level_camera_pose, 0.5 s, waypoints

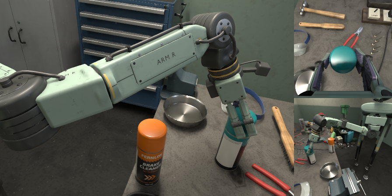R 260 364 425, 51 86 -7, -14 0 -99, 64. Camera 522, 4 59 81, 100 -7 0
R565591356551586493486500401064

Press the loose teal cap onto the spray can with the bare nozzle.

R565590356551586493486500401055
